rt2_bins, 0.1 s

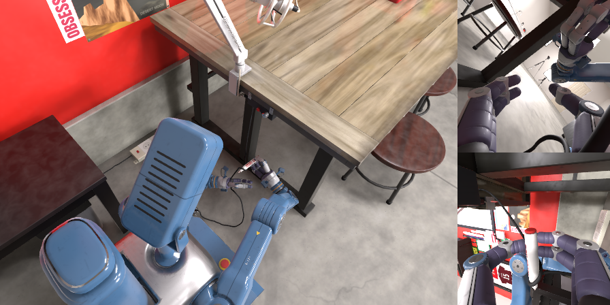R 606 121 402, 6 95 31, 9 30 -95, 11, tips 0 -17 130, 12 11 130, -12 11 130. L 569 102 232, 55 -81 18, -60 -24 76, 45, tips 0 33 145, 12 -29 147, -12 -29 147. Camera -26 -311 1491, 43 40 -81, 71 -70 3

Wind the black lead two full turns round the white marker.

0 128 128 128 128 128 128 255 128 128 128 128 128 128 128 128 128 122 134 128 131 124 129 166 128 127 128 128 128 128 128 128 128
